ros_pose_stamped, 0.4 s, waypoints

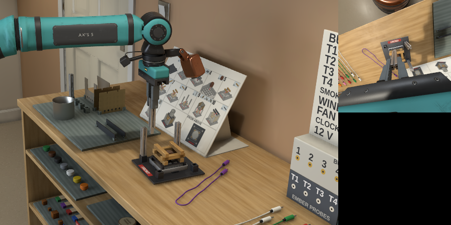R 508 -341 230, 1 0 -100, 42 91 1, 16. Base. Camera -669 -1296 795, 74 56 -36, 62 -79 4
pose: {position: {x: 0.5081, y: -0.3414, z: 0.2303}, orientation: {x: 0.213, y: 0.977, z: 0.002, w: 0.003}}
gripper: {position: 0.0155}
base: {forward: 0.0000, left: 0.0000, turn_left: 0.000}

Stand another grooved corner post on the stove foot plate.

pose: {position: {x: 0.4866, y: -0.3962, z: 0.1637}, orientation: {x: 0.219, y: 0.976, z: -0.001, w: -0.001}}
gripper: {position: 0.0065}
base: {forward: 0.0001, left: 0.0000, turn_left: 0.000}
